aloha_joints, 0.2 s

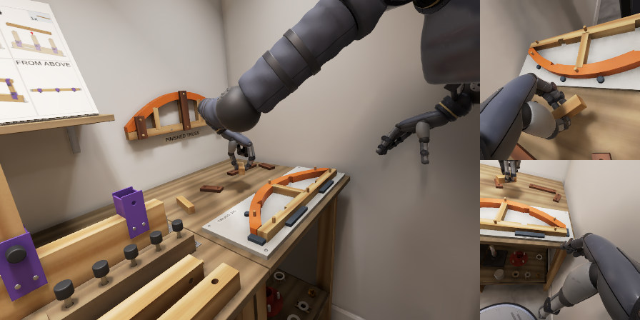R joints -20 7 -35 136 10 -75 11, 267 37 130, -16 34 -93, 86 51 4, 96, tips 15 -12 123, 21 106 124, 4 106 125, -13 107 122, -28 104 102. L joints 7 51 6 72 81 -101 -103, 388 497 85, -3 5 -100, -2 100 5, 16, tips 15 -32 125, 24 -63 125, 6 -62 126, -10 -40 59, -21 -40 53. Torso joints 758. Camera -374 466 327, 96 4 -28, 2 -100 -7
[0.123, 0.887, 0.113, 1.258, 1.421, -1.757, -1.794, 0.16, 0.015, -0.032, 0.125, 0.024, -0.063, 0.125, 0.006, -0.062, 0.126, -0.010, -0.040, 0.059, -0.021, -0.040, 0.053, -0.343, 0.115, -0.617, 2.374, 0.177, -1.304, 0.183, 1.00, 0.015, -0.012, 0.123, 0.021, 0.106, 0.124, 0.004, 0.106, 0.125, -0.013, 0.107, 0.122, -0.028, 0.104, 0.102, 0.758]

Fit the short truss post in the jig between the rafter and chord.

[-0.177, 0.818, 0.362, 1.555, 1.379, -1.685, -1.541, 0.01, 0.016, -0.044, 0.121, 0.023, -0.059, 0.124, 0.006, -0.056, 0.123, -0.010, -0.041, 0.057, -0.021, -0.041, 0.052, -0.345, 0.116, -0.616, 2.376, 0.177, -1.303, 0.184, 1.00, 0.015, -0.012, 0.123, 0.021, 0.106, 0.124, 0.004, 0.106, 0.125, -0.013, 0.107, 0.122, -0.028, 0.104, 0.102, 0.758]
